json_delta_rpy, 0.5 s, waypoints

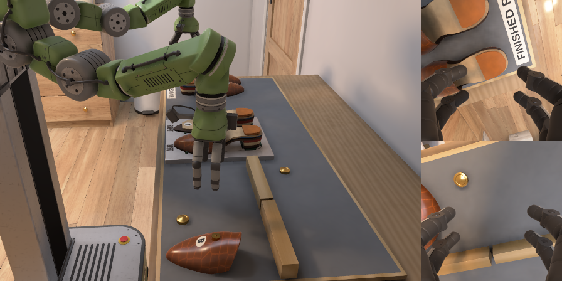R 445 -385 110, -1 1 -100, 21 98 1, 88, tips 19 -52 147, 18 52 146, -18 52 146, -18 -52 147. L 422 411 128, 0 0 -100, -93 38 0, 61, tips 19 38 146, 18 -38 146, -18 -39 147, -18 38 147. Base. Camera 384 -1086 565, 8 87 -48, 100 -8 1

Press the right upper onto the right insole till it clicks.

{"right": {"position": {"x": -14.9, "y": -155.8, "z": -17.1}, "rotation": {"roll": -0.6, "pitch": -0.5, "yaw": -4.4}, "thumb": {"thumb_x": -0.1, "thumb_y": 0.1, "thumb_z": 0.0}, "index": {"index_x": 0.0, "index_y": 0.1, "index_z": 0.0}, "middle": {"middle_x": 0.0, "middle_y": 0.9, "middle_z": -0.1}, "ring": {"ring_x": 0.0, "ring_y": -0.3, "ring_z": 0.0}}, "left": {"position": {"x": 0.1, "y": -0.7, "z": 0.3}, "thumb": {"thumb_x": 0.0, "thumb_y": -0.2, "thumb_z": 0.0}, "index": {"index_x": 0.0, "index_y": -0.4, "index_z": 0.0}, "middle": {"middle_x": 0.0, "middle_y": 0.3, "middle_z": 0.0}, "ring": {"ring_x": 0.0, "ring_y": -0.3, "ring_z": 0.0}}, "base": {"forward": -0.1, "left": 0.2, "turn_left": 0.0}}
